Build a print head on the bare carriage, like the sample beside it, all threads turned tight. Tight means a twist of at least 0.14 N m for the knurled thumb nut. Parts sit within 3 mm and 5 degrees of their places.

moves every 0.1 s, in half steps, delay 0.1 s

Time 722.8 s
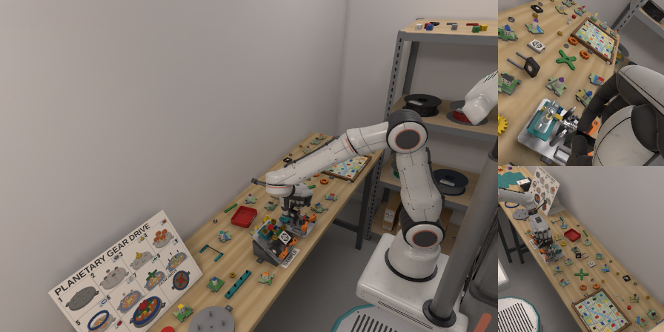C532 R530722504497600507562496578001t524550654i526581656m509564589r486560580l469560572e601605449

R513528499499504497500
R504508500499502497500
hold
hold
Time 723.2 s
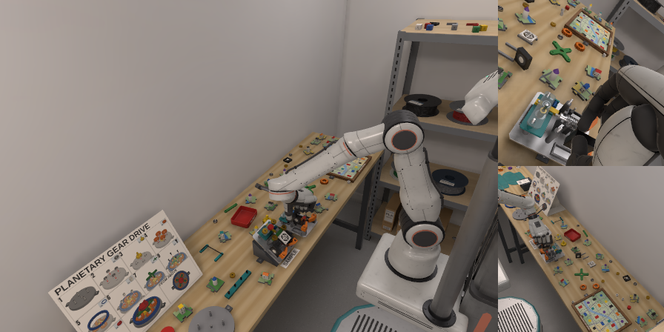C532 R531725504499600507563495577001t524550654i526581656m509564589r486560580l469560572e599606450

R502508501501500503500
R502518501t502506497i500495498r500501499
R503526499501502503500
R503530499501502503500
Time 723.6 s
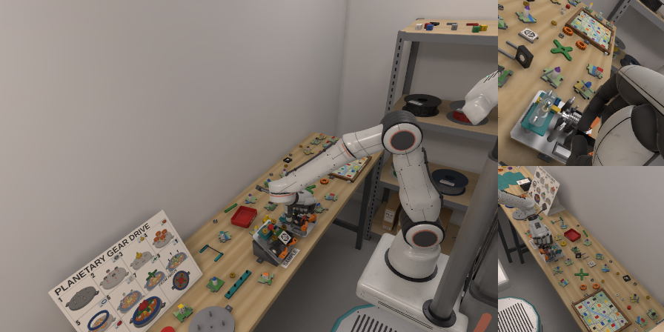C532 R531729504497600508564496577001t525550654i526581657m509564589r486561579l469560572e597606450

R502530501
R502526501
R503514499
hold
